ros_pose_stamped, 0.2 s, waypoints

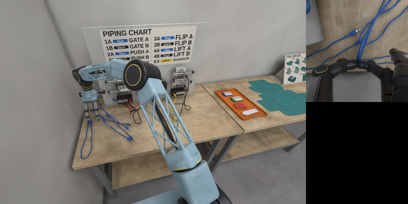R 799 388 102, -4 0 -100, -99 12 4, 0, tips 0 -11 157, 30 95 176, 0 7 159, -30 94 176. Base. Head -16 40. Camera 21 180 750, 74 -21 -64, -28 -96 0
pose: {position: {x: 0.7995, y: 0.3881, z: 0.1021}, orientation: {x: 0.665, y: -0.747, z: -0.012, w: 0.014}}
gripper: {position: 0.0000}
thumb: {thumb_x: 0.0000, thumb_y: -0.0112, thumb_z: 0.1572}
index: {index_x: 0.0303, index_y: 0.0951, index_z: 0.1764}
middle: {middle_x: 0.0000, middle_y: 0.0072, middle_z: 0.1585}
ring: {ring_x: -0.0303, ring_y: 0.0939, ring_z: 0.1759}
base: {forward: 0.0000, left: 0.0000, turn_left: 0.000}
head: {pan: -0.281, tilt: 0.698}

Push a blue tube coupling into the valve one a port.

pose: {position: {x: 0.7989, y: 0.3884, z: 0.1068}, orientation: {x: 0.664, y: -0.747, z: -0.013, w: 0.015}}
thumb: {thumb_x: 0.0000, thumb_y: 0.0041, thumb_z: 0.1463}
index: {index_x: 0.0303, index_y: 0.0950, index_z: 0.1765}
middle: {middle_x: 0.0000, middle_y: -0.0169, middle_z: 0.1408}
ring: {ring_x: -0.0303, ring_y: 0.0946, ring_z: 0.1761}
base: {forward: 0.0002, left: 0.0000, turn_left: 0.000}
